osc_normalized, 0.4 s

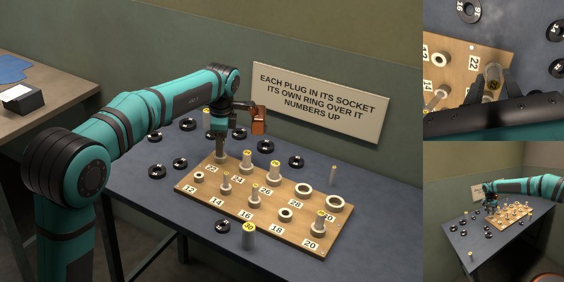R 743 -1 50, 0 0 -100, 92 39 0, 37. Camera -194 -516 830, 71 41 -58, 50 -86 0

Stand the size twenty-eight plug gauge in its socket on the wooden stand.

[0.047, 0.042, 0.271, -0.002, 0.001, -0.042, 0.33]
